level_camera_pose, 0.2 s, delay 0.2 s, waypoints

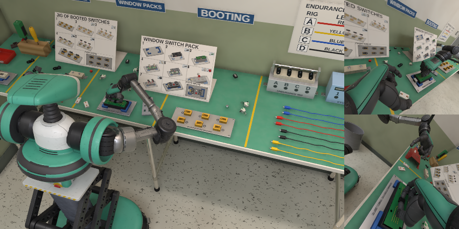R -382 1305 1255, -2 100 4, -95 -3 31, 4, tips 17 33 107, 18 57 108, 6 45 63, -10 43 56, -22 41 51. L -603 1223 1291, 69 58 -43, -52 -1 -85, 45, tips 15 -6 124, 15 -87 125, 6 -43 74, -10 -40 66, -22 -39 60. Base. Camera 1338, -4 75 66, 100 6 0
R404826564498600504405497531004t500500500i500500500m500500500r500500500l500500500 L349806573569558457448499415045t500500500i500500500m500500500r500500500l500500500 B500500500

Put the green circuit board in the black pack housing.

R404827564498600504405497531000t500507497i502489494m500499500l501499500 L349806573569558457448499415044i500499500m500500499l500499499
